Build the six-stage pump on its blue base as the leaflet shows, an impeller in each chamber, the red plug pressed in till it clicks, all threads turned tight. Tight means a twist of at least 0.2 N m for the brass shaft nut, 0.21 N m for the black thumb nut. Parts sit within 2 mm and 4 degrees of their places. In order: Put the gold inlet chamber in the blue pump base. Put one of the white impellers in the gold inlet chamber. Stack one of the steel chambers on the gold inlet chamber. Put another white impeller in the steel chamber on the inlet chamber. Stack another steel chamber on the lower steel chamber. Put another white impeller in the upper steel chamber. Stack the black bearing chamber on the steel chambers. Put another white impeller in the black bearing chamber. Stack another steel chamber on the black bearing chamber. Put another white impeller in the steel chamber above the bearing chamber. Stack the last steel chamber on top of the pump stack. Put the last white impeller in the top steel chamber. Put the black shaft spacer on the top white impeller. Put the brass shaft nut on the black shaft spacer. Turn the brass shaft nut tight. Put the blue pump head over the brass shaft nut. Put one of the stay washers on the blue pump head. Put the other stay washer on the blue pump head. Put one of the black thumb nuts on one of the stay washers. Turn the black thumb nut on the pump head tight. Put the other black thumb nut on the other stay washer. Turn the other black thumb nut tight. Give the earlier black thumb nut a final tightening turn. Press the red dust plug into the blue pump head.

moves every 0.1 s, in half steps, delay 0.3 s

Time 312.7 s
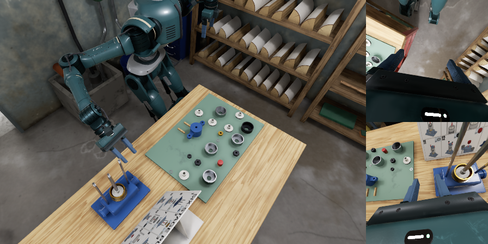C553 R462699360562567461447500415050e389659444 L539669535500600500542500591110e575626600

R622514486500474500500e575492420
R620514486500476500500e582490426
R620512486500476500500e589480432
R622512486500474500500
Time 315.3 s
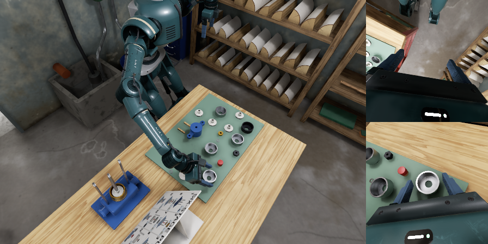C553 R536727352574568498498500400074e455656406 L539668535500600500542500591110e575626600

R502500500500500500460
R502500500500500500460
R500500500500500500490
R500500500500500500490
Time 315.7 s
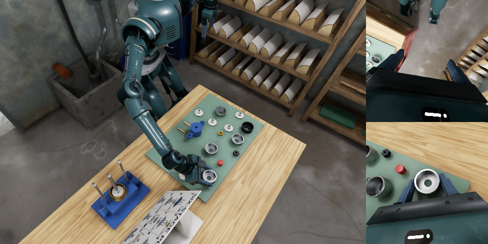C553 R536728352574568498497500400058e455657406 L539668535500600500542500591110e575626600

R500500500500500500490
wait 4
R500486500
R500466500
R498434500
R492410500
R464404504500508498500
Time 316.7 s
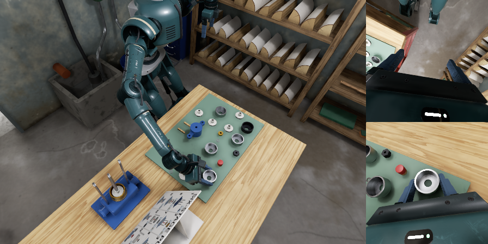C553 R536727352573568498498500400058e455657406 L539669535500600500542500591110e575626600

R430414509500516500500
R405426512500520498500
R394436516500522498500
R390446517500524500500
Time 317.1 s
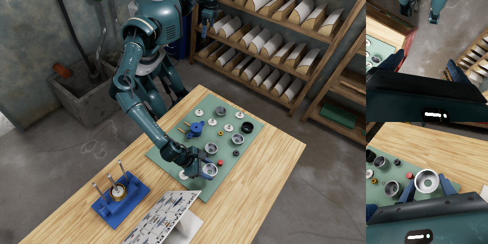C553 R533711352573568496495500400058e445649407 L539669535500600500542500591110e575626600

R388446516500524500500
R386446514500524500500e412538563
R386446514502524500500e425532563
R386446514502524500500e432524565
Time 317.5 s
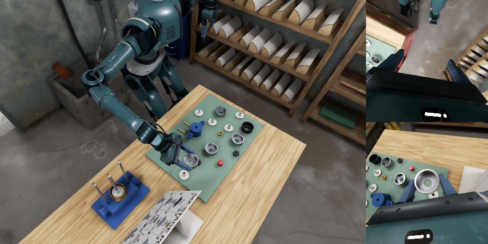C553 R509696355572567482476500403058e413656419 L539669535500600500542500591110e575626600

R384446515500524500500e438516566
R384446513500524500500e447512564
R385448509500522500500e456508558
R385450499500520500500e467504548
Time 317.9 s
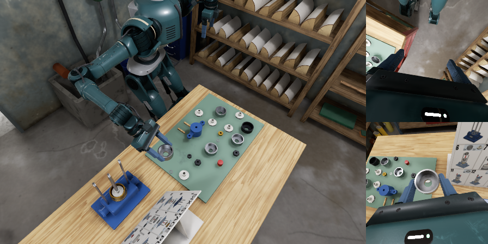C553 R484684358568567470459500409058e398661433 L539668535500600500542500591110e575626600

R382454486500520500500e475500538
R385462464502516500500e491494512
R389470447502512500500e501488494
R404480432500508502500e514484474
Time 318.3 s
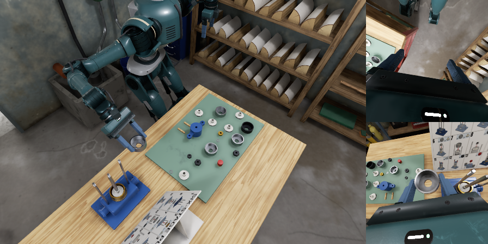C553 R460673359562567459445500417058e390663443 L539668535500600500542500591110e575626600

R419488429
R445492443498502500500
R469498463
R488498481
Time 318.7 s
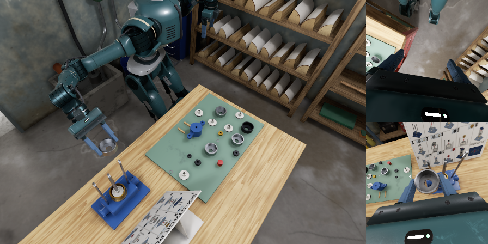C553 R438668348558567454438500422058e392660439 L539668535500600500542500591110e575626600

R496498491500500502500
hold
hold
hold
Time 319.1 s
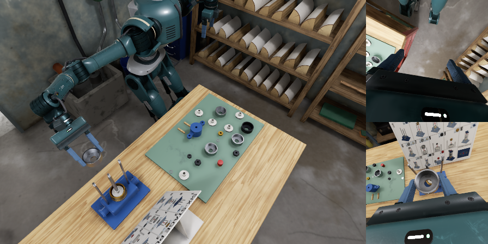C553 R432668341558567454437500422058e394659436 L539669535500600500542500591110e575626600

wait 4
R512498490
R528500477
R552502460
R565508449
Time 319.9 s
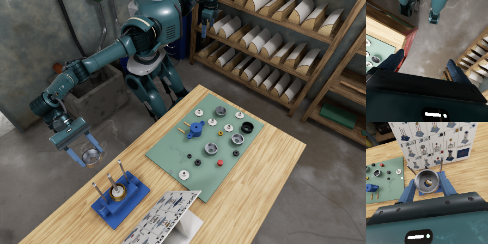C553 R432668340557567453437500422058e395658435 L539668535500600500542500591110e575626600

R552538458e532504466
R525572479
R508592493
R500598500
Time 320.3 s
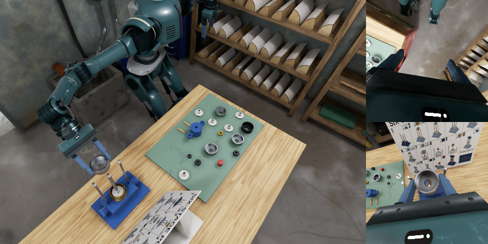C553 R443670332557568454438500422058e402656427 L539669535500600500542500591110e575626600

R498600502
R498596502e501534506
R498576502e503530505
R500556502
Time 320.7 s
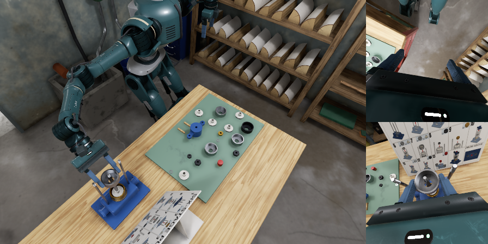C553 R445687330557567453437500422058e401660429 L538668535500600500542500591110e575626600

R500538502
R500528502
R500520500
R500516500
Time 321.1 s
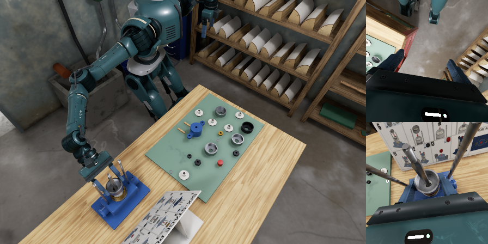C553 R445705330558567454437500422058e401666430 L539668535500600500542500591110e575626600

R500508500
R500504500
hold
hold
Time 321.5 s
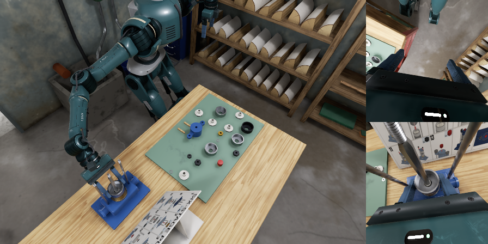C553 R445709330557567454437500422058e402667430 L539668535500600500542500591110e575626600

R500500500500500500510
R500500500500500500509
hold
hold
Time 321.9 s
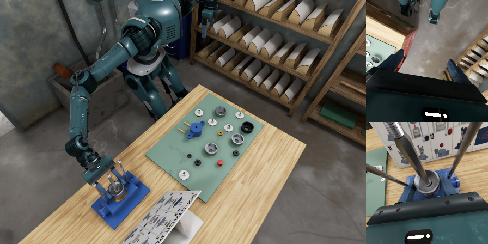C553 R445710330557567454437500422059e402667430 L539669535500600500542500591110e575626600

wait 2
R490490508
R480476518
R462456535
R454442549
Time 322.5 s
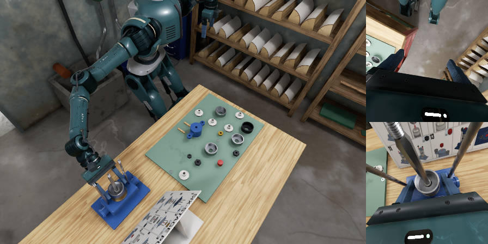C553 R445710330558567454437500422067e402667430 L539669535500600500542500591110e575626600

R478446571e451496565
R517458590e451500575
R555480594500502500500
R581498588500506498463
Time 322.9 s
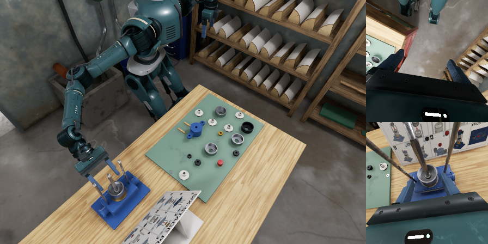C553 R437700339557567453437500422067e392665440 L539668535500600500542500591110e575626600

R601510563500512498500e485476521
R611516537502520498500e504470482
R614520511502526498500e524478448
R612524494502532498500e540500429
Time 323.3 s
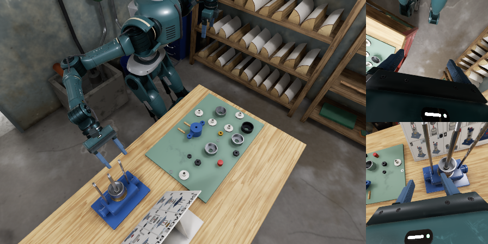C553 R447696356556567452435499424061e386663451 L539669535500600500542500591110e575626600

R610524485500536500500e557516416
R613522482500538500500e576508404
R615522480498538500500e594492398
R613522480498538500500
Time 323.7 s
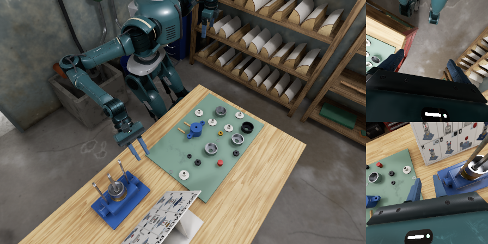C553 R473701359545568442420500439030e393660437 L539669535500600500542500591110e575626600

R604528484498536498500
R591538487500532498500
R561542493500520500500
R527538498500508500500
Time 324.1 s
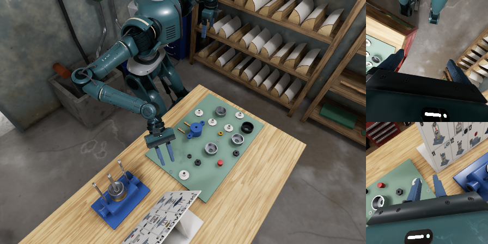C553 R494705356529567432408499460030e410658421 L539668535500600500542500591110e575626600

R506526501
R500512500
hold
hold
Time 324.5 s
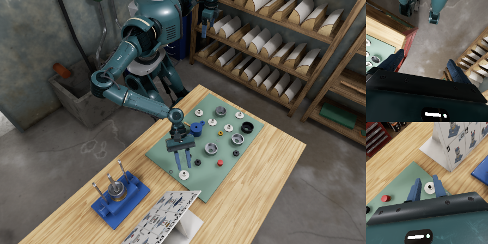C553 R508714354518567428403499475030e430650410 L539669535500600500542500591110e575626600

hold
hold
hold
R500512500500502500500
R500528500
